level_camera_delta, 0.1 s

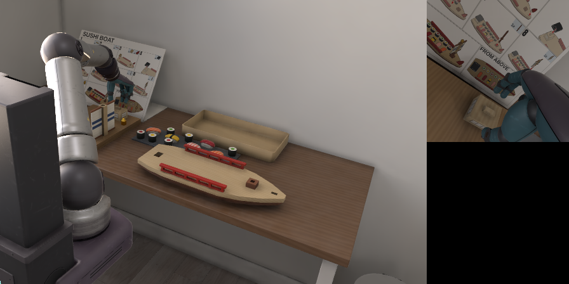R -300 634 1490, 0 100 0, 42 0 91, 60, tips 15 9 125, 24 84 125, 6 84 125, -10 40 66, -22 39 60. Base. Camera 721, 5 46 89, 100 -10 0

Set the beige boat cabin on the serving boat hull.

R500509499500500500499t500500500i500500500m500500500r500500500l500500500 B500500500
